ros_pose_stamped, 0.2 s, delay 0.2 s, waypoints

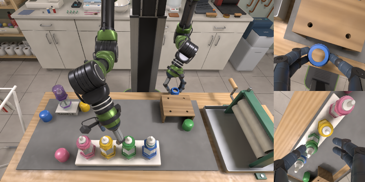R 740 -164 220, 0 0 -100, -74 -67 0, 59, tips 0 -38 145, 12 38 146, -12 38 146. L 404 143 84, 33 13 -94, 21 -98 -6, 41, tips 0 29 144, 12 -29 146, -12 -29 146. Base. Camera 988 -83 734, -66 1 -75, 0 100 2
right_pose: {position: {x: 0.7402, y: -0.1644, z: 0.2198}, orientation: {x: -0.915, y: 0.404, z: -0.002, w: 0.001}}
right_gripper: {position: 0.0589}
right_thumb: {thumb_x: 0.0000, thumb_y: -0.0384, thumb_z: 0.1448}
right_index: {index_x: 0.0115, index_y: 0.0377, index_z: 0.1464}
right_middle: {middle_x: -0.0115, middle_y: 0.0376, middle_z: 0.1464}
left_pose: {position: {x: 0.4044, y: 0.1426, z: 0.0838}, orientation: {x: -0.979, y: -0.099, z: -0.173, w: 0.049}}
left_gripper: {position: 0.0413}
left_thumb: {thumb_x: 0.0000, thumb_y: 0.0291, thumb_z: 0.1445}
left_index: {index_x: 0.0115, index_y: -0.0290, index_z: 0.1464}
left_middle: {middle_x: -0.0115, middle_y: -0.0294, middle_z: 0.1464}
base: {forward: 0.0000, left: 0.0000, turn_left: 0.000}

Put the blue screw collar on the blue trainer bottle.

right_pose: {position: {x: 0.7499, y: -0.3007, z: 0.2132}, orientation: {x: -0.867, y: 0.498, z: -0.001, w: 0.001}}
right_gripper: {position: 0.0594}
right_thumb: {thumb_x: 0.0000, thumb_y: -0.0386, thumb_z: 0.1449}
right_index: {index_x: 0.0115, index_y: 0.0380, index_z: 0.1464}
left_pose: {position: {x: 0.4859, y: 0.1025, z: 0.1525}, orientation: {x: -0.979, y: -0.099, z: -0.171, w: 0.050}}
left_gripper: {position: 0.0262}
left_thumb: {thumb_x: 0.0000, thumb_y: 0.0080, thumb_z: 0.1375}
left_index: {index_x: 0.0115, index_y: -0.0110, index_z: 0.1414}
left_middle: {middle_x: -0.0115, middle_y: -0.0104, middle_z: 0.1414}
base: {forward: -0.0004, left: 0.0001, turn_left: 0.000}
